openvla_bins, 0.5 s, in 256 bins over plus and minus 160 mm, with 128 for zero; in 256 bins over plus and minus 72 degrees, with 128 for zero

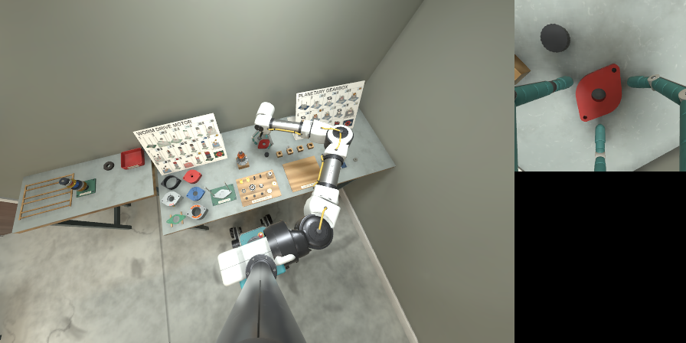R 43 -193 1133, 0 36 93, -61 -74 29, 84, tips 0 -49 199, 42 24 200, -42 24 199. Base. Camera 1013, 0 -36 -93

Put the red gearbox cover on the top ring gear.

128 130 132 128 128 128 123 128 128 128 128 128 128 128 128 128 128 128 128
